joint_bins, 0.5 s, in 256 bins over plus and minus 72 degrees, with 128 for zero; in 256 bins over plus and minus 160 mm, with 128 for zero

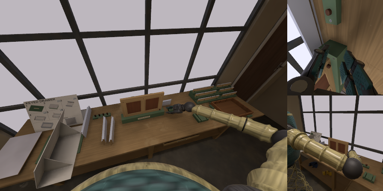R joints 53 67 103 104 83 30 122, 755 -315 913, 48 51 -71, -87 17 -46, 36. Torso joints 817. Base. Head -5 41. Camera 134 -8 1673, 75 -6 -66, -8 -100 0

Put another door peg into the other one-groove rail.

118 129 136 118 154 113 149 89 128 128 128 128 128 128
